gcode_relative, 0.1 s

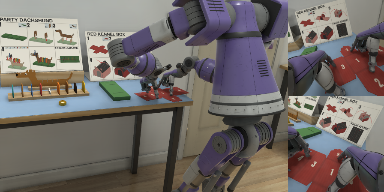R 497 -68 17, -2 30 -95, 100 6 0, 72, tips 15 -12 123, 15 106 124, 6 43 74, -10 40 66. L 456 43 25, 1 -34 -94, -100 -3 0, 49, tips 15 -3 125, 15 -90 126, 6 -44 74, -10 -40 66. Base. Camera -802 951 578, 78 -53 -34, -53 -84 9

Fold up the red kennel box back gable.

T1 G91 G1 X0.3 Y-0.2 Z-1.3 A0.0 B0.0 C0.0 S71.6
T2 G91 G1 X0.0 Y0.0 Z0.0 A0.0 B0.0 C0.0 S48.9
